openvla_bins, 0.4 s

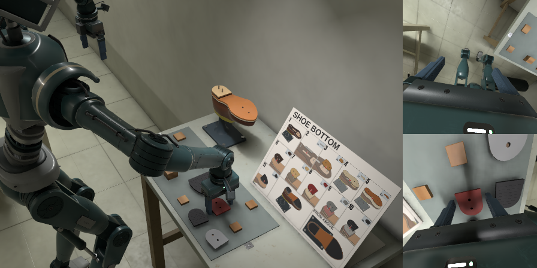R 58 228 1391, 1 77 64, -86 34 -39, 69. L -388 -303 1580, 1 77 63, 68 46 -57, 110. Base. Camera 1077, 0 -78 -63

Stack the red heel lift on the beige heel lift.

128 128 128 128 128 128 112 128 128 128 128 128 128 255 128 128 128
